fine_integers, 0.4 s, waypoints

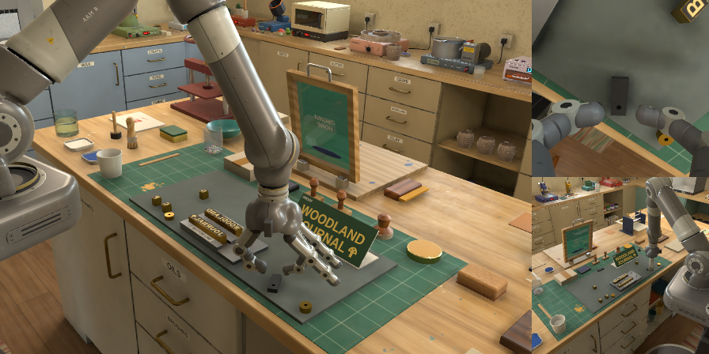R 432 -312 46, 2 -4 -100, 43 -90 4, 32, tips 0 -29 158, 30 125 157, 0 27 160, -30 125 157. Base. Camera -332 -832 693, 74 53 -42, 59 -81 2
43211,-31175,4620,30233,6780,162,3237,0,-2916,15821,3034,12484,15679,0,2651,16011,-3034,12477,15693,0,0,0

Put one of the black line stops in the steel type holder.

43311,-31151,1917,30266,6650,156,3218,0,-2881,15812,3034,12466,15652,0,2602,16024,-3034,12506,15704,1,0,1
